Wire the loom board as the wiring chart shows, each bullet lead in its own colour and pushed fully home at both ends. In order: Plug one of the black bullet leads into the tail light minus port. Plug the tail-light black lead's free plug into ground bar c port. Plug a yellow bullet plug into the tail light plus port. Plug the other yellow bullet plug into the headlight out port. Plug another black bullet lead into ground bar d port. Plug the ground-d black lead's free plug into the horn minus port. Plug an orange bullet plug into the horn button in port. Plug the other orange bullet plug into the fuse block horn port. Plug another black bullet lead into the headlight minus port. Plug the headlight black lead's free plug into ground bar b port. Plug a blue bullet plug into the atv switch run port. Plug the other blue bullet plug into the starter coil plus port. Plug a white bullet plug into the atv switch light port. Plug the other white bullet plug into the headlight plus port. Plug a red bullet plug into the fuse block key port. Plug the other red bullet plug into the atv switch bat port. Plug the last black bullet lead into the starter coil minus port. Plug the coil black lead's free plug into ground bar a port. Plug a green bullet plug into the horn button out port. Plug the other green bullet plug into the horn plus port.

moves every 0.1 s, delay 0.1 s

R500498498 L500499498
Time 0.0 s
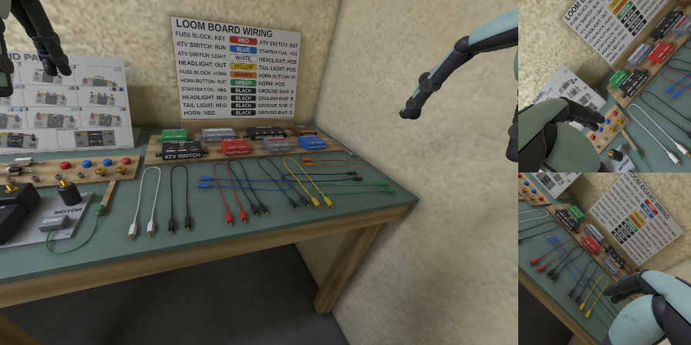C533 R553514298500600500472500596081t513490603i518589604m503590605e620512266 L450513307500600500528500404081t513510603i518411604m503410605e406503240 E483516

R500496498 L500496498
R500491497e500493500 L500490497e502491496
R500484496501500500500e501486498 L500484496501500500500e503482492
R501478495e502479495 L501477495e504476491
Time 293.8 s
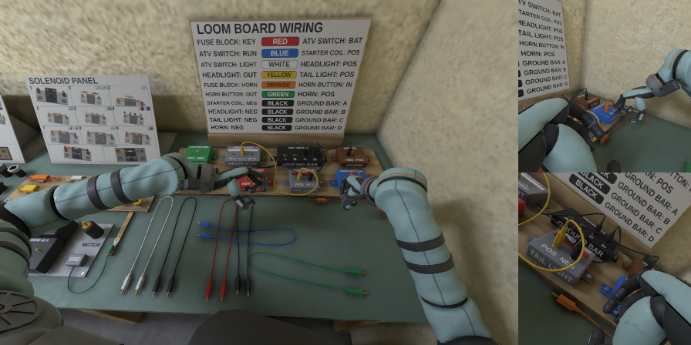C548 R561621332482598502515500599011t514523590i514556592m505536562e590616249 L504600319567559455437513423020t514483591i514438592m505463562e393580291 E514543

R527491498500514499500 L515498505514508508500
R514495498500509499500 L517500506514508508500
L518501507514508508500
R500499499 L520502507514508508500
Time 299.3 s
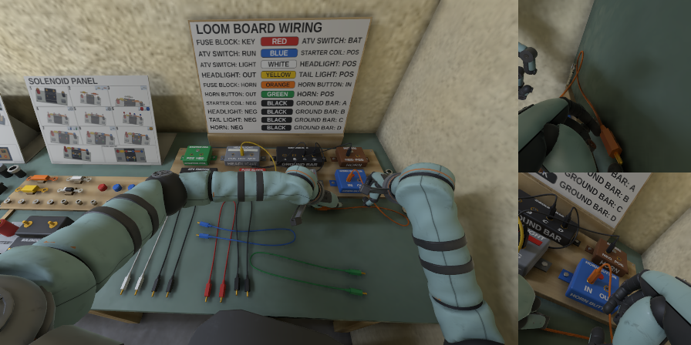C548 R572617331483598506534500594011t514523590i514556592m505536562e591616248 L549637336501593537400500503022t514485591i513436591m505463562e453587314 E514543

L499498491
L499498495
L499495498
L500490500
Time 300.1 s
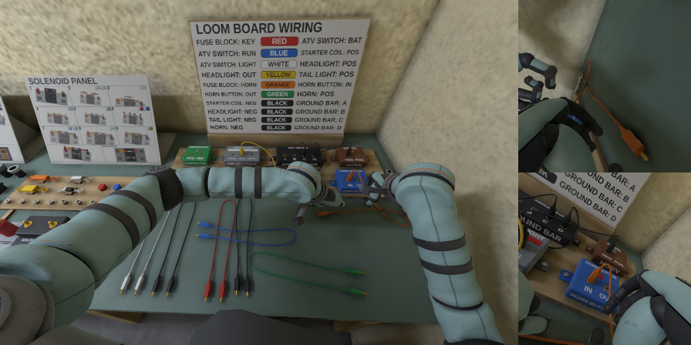C548 R572617332483598506534500594011t514523590i514556592m505536562e591616248 L549629334501593537400500504022t514485591i513436591m505463562e452585315 E514543

L500484499
L500494499
hold
L499499499
hold
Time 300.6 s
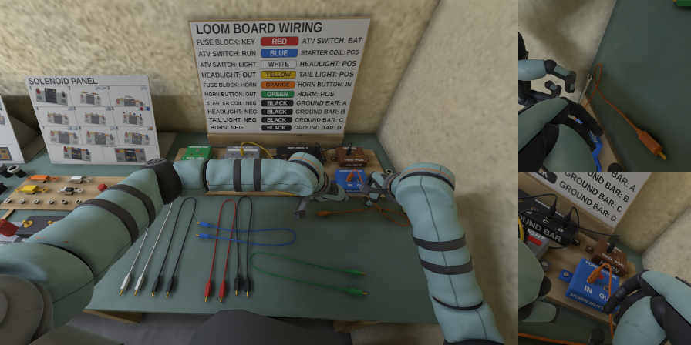C548 R572617332483598506534500594011t514523590i514556592m505536562e591616248 L549624334501593537400499504022t514485591i513436591m505463562e452581317 E514543

Lt500502503i499497505
Lt500508510i498490511
Lt501517513i499481513
Lt501522510i500479508
hold
Lt498510500i501494499
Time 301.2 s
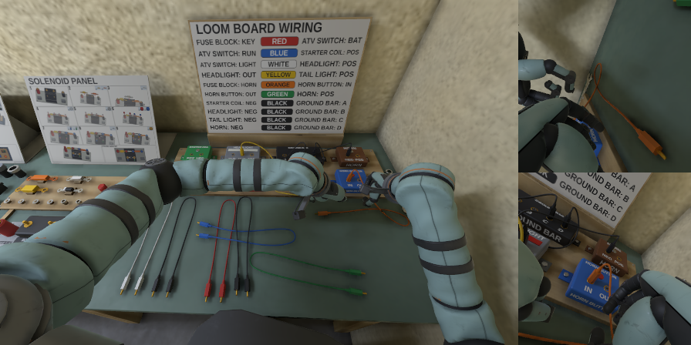C548 R572617332483598506534500594011t514523590i514556592m505536562e591616248 L549624334501593537400499504047t514500604i512417605m505463562e452582317 E514543

Lt499504499
Lt499502499
hold
hold
hold
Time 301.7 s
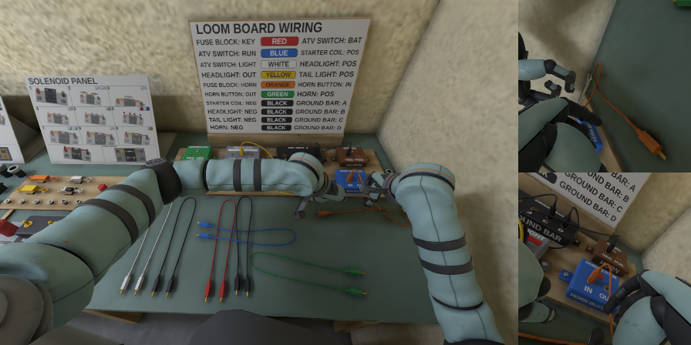C548 R572617332483598506534500594011t514523590i514556592m505536562e591616249 L549624334501593537400499504060t513510603i513411604m505463562e452582317 E514543

hold
hold
R492492499500494497500 L495484500499493498500t499491502i500509502
R483486499500488494500 L490469500497486496500t499486502i500515502
R473493498499485494500 L485464500495483496500t499484501i500517501
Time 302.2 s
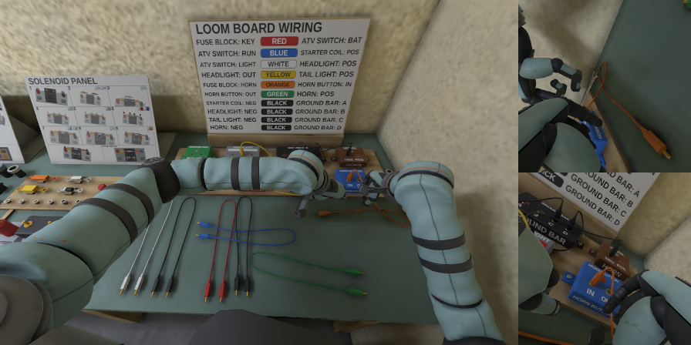C548 R570616331486599505528499596011t514523590i514556592m505536562e591615249 L547620334500593536400501496055t513507604i513415605m505463562e451581317 E514543

R466505497499485494500 L482466500495483497500t500488500i500513500
R463514496499485494500 L478468501495483497500t500490500i500511500
R464519497499486494500 L475470502495483497500t500489500i500512500
R470522497499487495500 L472472501495483497500t500487500i500512500
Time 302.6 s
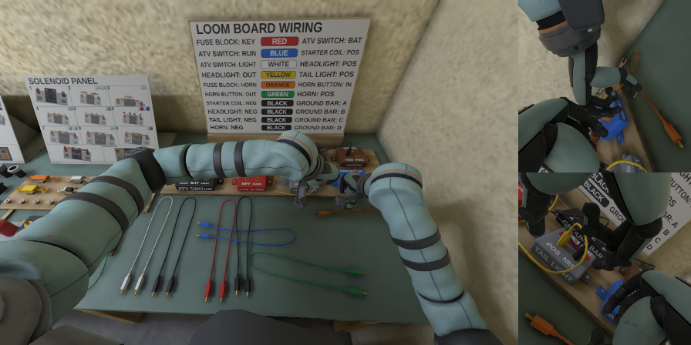C548 R556619330495600501505499600011t514523590i514556592m505536562e589615252 L539606334497596528405506470031t512492605i513433605m505463562e446576319 E514543

R479522497499490496500 L469473501495483497500i500505500
R489514498500494498500 L468475501495483497500t500492500i500505500
L468477501495483498500t501490498i502513497m500500499
L468479501494483498500t500499500i500502500m499500500
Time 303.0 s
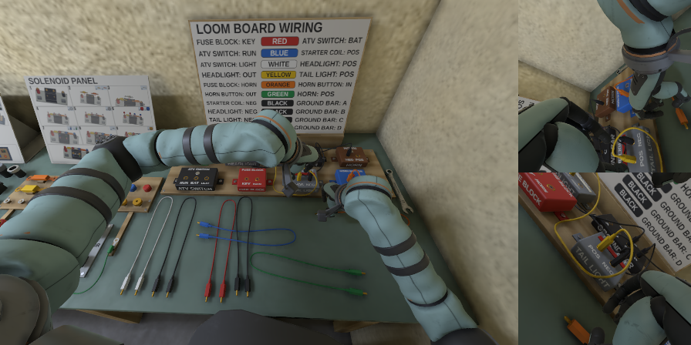C548 R549627330500600500493500600011t514523590i514556592m505536562e587616251 L526595335496598520416507446015t513480605i513441605m505463562e437569320 E514543

L469482501494483497500t501492498i501508498m500500499
L471484501495483497500t500502500i499495501m500500501
L473486501495483498500
L477488501495483497500t499504501
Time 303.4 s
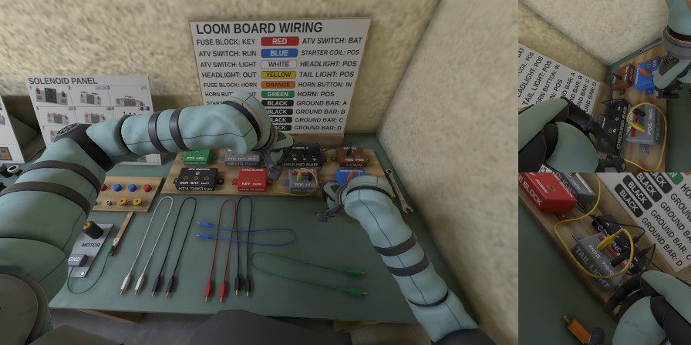C548 R549627330500600500493500600011t514523590i514556592m505536562e588616251 L513588335497599511433506426007t513475604i513447604m505463562e426562319 E514543

L481490501495483497500
L487493501495483498500
L492495500495484498500
L496497499497490498500
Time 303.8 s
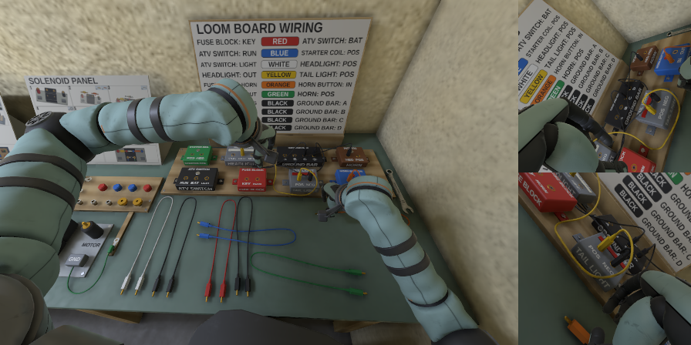C548 R549627330500600500493500600011t514523590i514556592m505536562e588616251 L505585336499600503454502411012t512479604i513444605m505463563e421555318 E514543

hold
hold
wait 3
L501499498
hold
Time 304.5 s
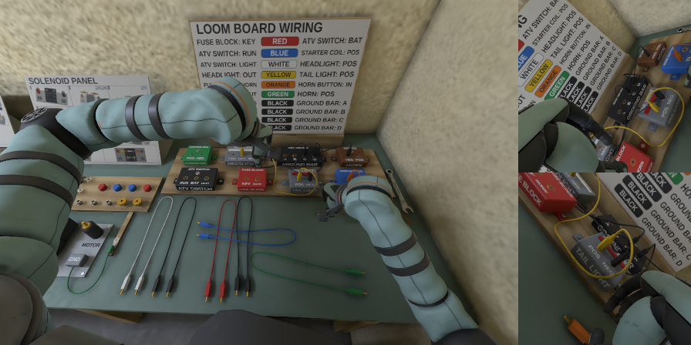C548 R549627330500600500493500600011t514523590i514556592m505536562e588616251 L505584336501600501459501409012t512479605i513444605m505463563e421553318 E514543

L501498499
hold
hold
R497510499
R495521498
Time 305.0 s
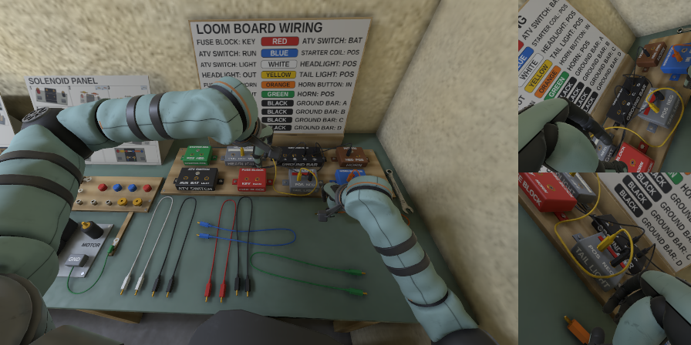C548 R549628330500600500493500600011t514523590i514556592m505536562e588616251 L505584336501600501459501409012t512479605i513444605m505463563e421553318 E514543

R496521497
R498516498
R498511499
R499507499
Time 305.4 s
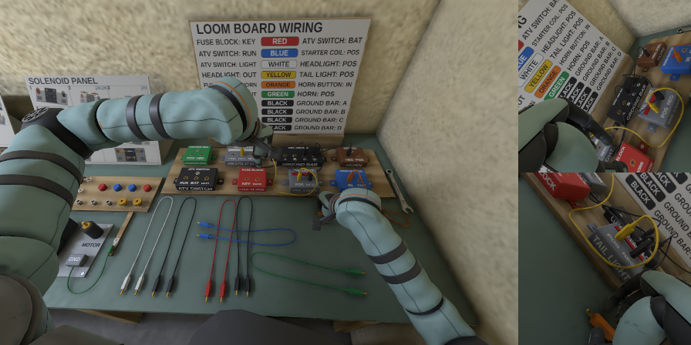C548 R547637330500600500493500600011t514523590i514556592m505536562e587618248 L505584336501600501459501409012t512479605i513444605m505463563e421553318 E514543

R500503499
hold
hold
Rt501504500i501495500
hold
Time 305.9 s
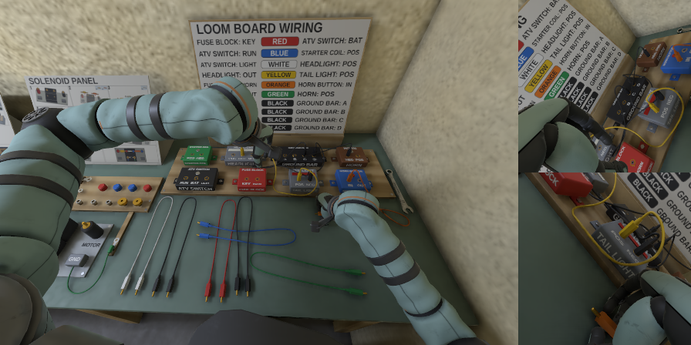C548 R547638330500600500493500600010t514523590i514556592m505536562e588618248 L505584336501600501459501409012t512479605i513444605m505463563e421553318 E514543

Rt500504500
Ri500495500
hold
Rt500497500i499500500
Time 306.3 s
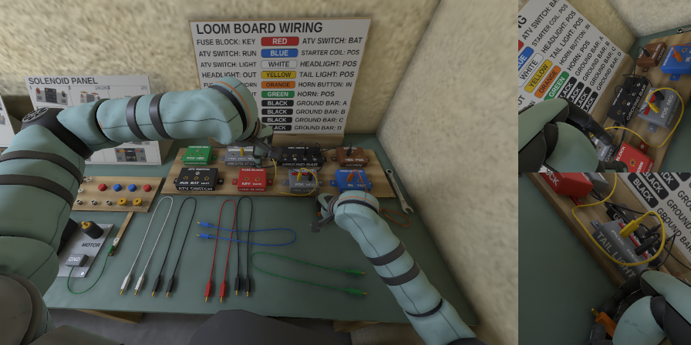C548 R547638330500600500493500600004t514527590i515551591m505536562e588618247 L505584336501600501459501409012t512479605i513444605m505463563e421553318 E514543

Rt500501499i500498499m500500499
Rt501505497i501496497m500500497
Rt501507497i501493497
Rm500500497
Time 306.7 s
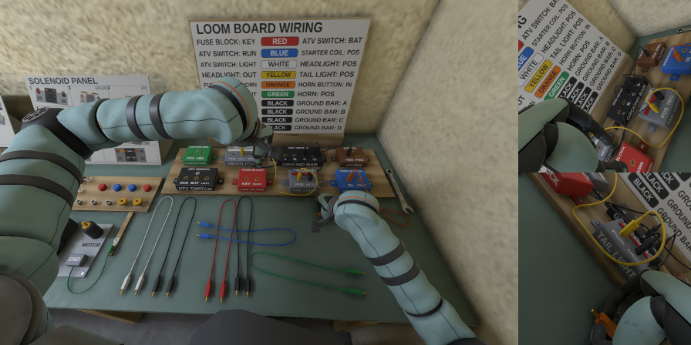C548 R547638330500600500493500600003t515527589i515549590m505536560e588618247 L505584336501600501459501409012t512479605i513444605m505463563e421553318 E514543

R499498499t501507498i501493498m500500497
hold
Rt501508497m500500497
Rt501509496i501493497
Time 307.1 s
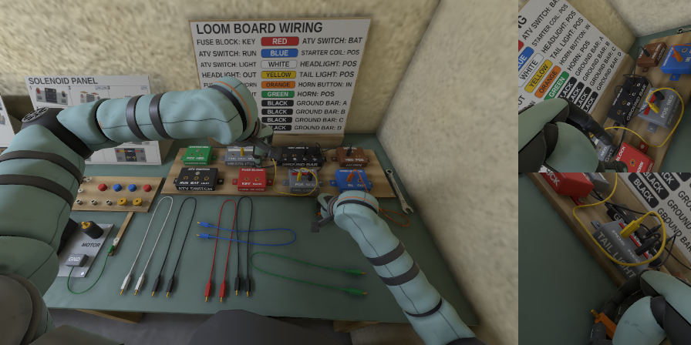C548 R547638330500600500493500600002t515528590i516547590m505537557e587618247 L505584336501600501459501409012t512479605i513444605m505463563e421553318 E514543

Rm500500497
hold
hold
Rm500501498
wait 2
R500497499
R500494499
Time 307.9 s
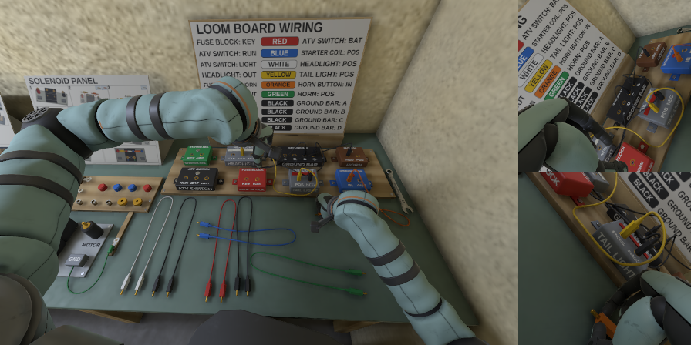C548 R547638330500600500493500600002t515528590i516547591m505538553e587618247 L505584336501600501459501409012t512479605i513444605m505463563e421553318 E514543

R500491499
R500489499
R500491499
R500495499
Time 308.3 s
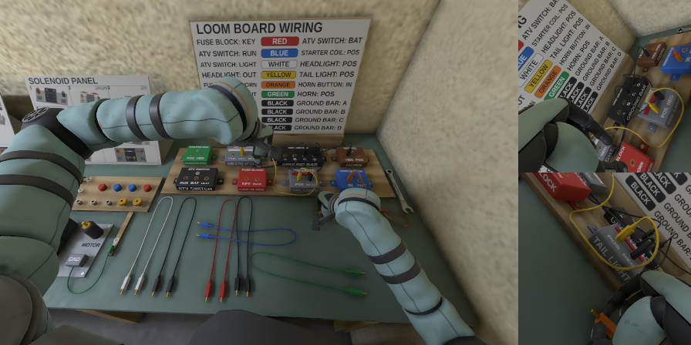C548 R547635329500600500493500600002t515528590i515547591m505538553e587618248 L505584336501600501459501409012t512479605i513444605m505463563e421553318 E514543

hold
hold
R498491499502494498500t501514493i502488494m500500501
R496485499504488495500t503519489i504484490
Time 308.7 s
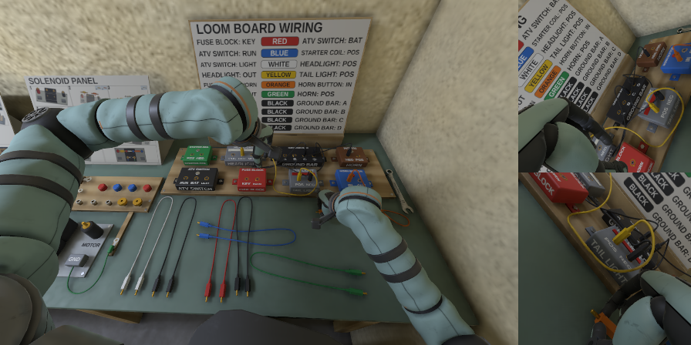C548 R547634330500600500493500600002t515528590i515547591m505538553e587618249 L505584336501600501459501409012t512479605i513444605m505463563e421553318 E514543

R493484499505485494500i504484489
R491485499505485494500t503519489i503483488
R488486499506484494500m500500499
R487486500506484493500
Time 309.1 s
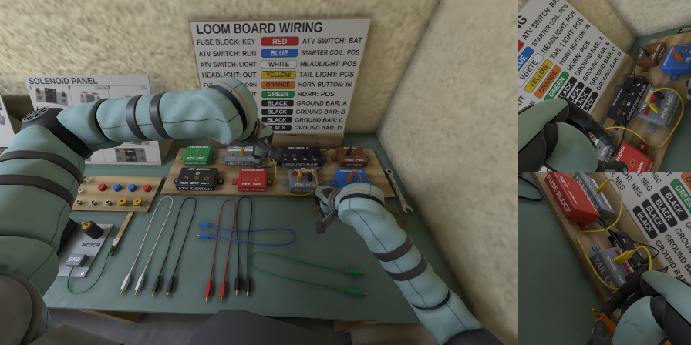C548 R544628330508599508472495596001t515529590i515547591m505538553e590615251 L505584336501600501459501409012t512479605i513444605m505463563e421553318 E514543

R485487500506484493500
R484487501506484494500
R482488500505484494500
R481488500505484493500 L500499499499501500500
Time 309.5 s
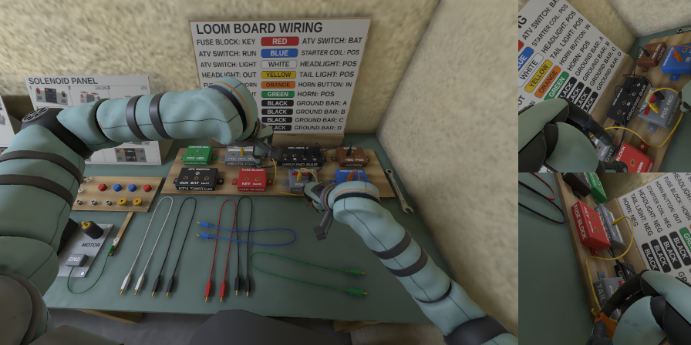C548 R538623331514597520449490585000t515529590i516547591m505538552e592611255 L505584336501600501459501409012t512479605i513444605m505463563e421553318 E514543

R480488501506484493500 L499499499498506496500
R480488501506484494500 L497499500498512492500e481522490
R479488501505484494500 L495500501498514491500
R478489501505484493500 L493500501497514491500
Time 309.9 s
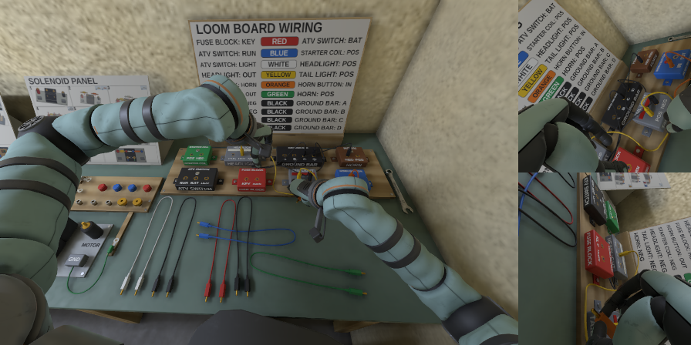C548 R529618332518593532429490570000t515529590i516547591m505538552e592608261 L504585336506600498451501413012t512479605i513444605m505463563e417558316 E514543

R478490501506484494500 L492501502497515490500
R479490501506484494500 L492501503498515490500
R479491501506483494500 L492502503498514490500
R479491501505483494500 L491502504497514490500
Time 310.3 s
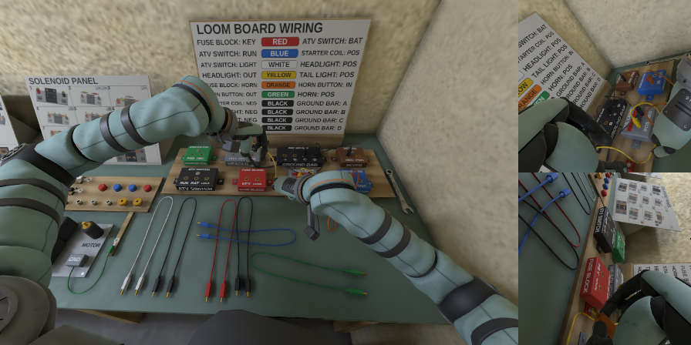C548 R520614333519588544413494549000t515529590i516547591m505538552e590603268 L502585337519598491433506426012t512479605i513444605m505463563e408566310 E514543

R480492501505484493500 L490503504497515491500
R481492500506484493500 L490503504498515491500
R482493500506484494500 L490503504498514490500
R483494500506484494500 L491504504498514491500
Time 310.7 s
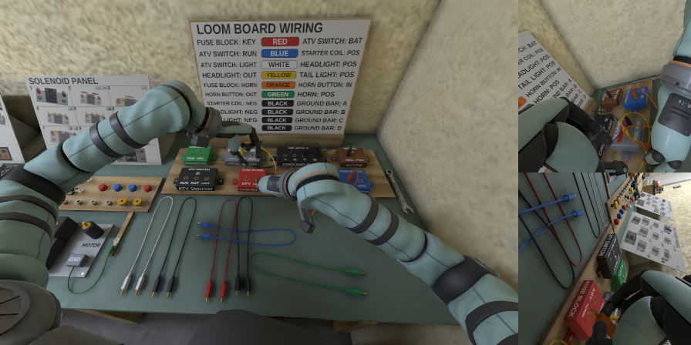C548 R511611334515582556403500526000t515529590i516547591m505538552e588598274 L498587339530593481420514442012t512479605i513444605m505463563e403572304 E514543

R485494501506484494500 L491505503497515491500
R486495500505484494500 L492505502497515491500
R488496500505484494500 L493506502498515491500
R490496500506484493500 L494506502498515491500
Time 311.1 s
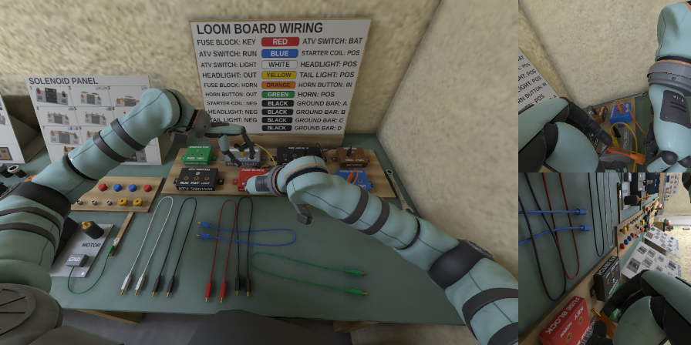C548 R503609335508575565400509502000t515529590i516547591m505538552e586592278 L494589341538587470412525459012t512479605i513444605m505463563e403579301 E514543

R492497500506484493500e497492506 L495506500497514491500
R493498499505484494500 L497507499497514491500
R496500498505484494500 L500510497498513492500
R499500499505485494500i504482487 L502512494499510493500
